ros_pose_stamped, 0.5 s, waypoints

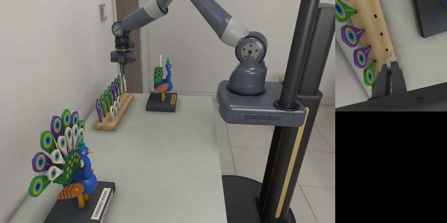R 616 -151 942, 0 3 -100, -100 3 0, 5. Base. Camera 296 1065 1392, 8 -88 -46, -100 -9 0
pose: {position: {x: 0.6162, y: -0.1506, z: 0.9422}, orientation: {x: -0.695, y: 0.718, z: 0.011, w: 0.013}}
gripper: {position: 0.0053}
base: {forward: 0.0000, left: 0.0000, turn_left: 0.000}

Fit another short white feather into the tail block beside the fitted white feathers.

pose: {position: {x: 0.4936, y: -0.2303, z: 1.0563}, orientation: {x: -0.704, y: 0.705, z: 0.057, w: 0.056}}
gripper: {position: 0.0063}
base: {forward: 0.0000, left: -0.0001, turn_left: 0.000}
